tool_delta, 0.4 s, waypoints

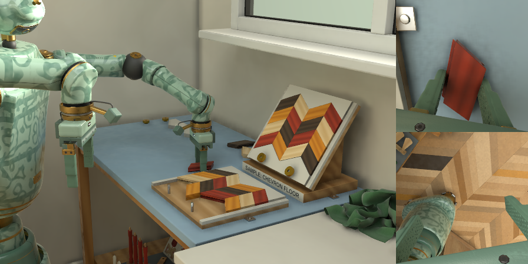R -253 413 1080, 0 100 0, -8 0 -100, 110. L 10 614 1665, 0 100 -1, -29 1 96, 43. Base. Camera 628, 0 29 96, 100 0 0

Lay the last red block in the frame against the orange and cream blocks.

R501500500 L501499475500500500487 B500500500
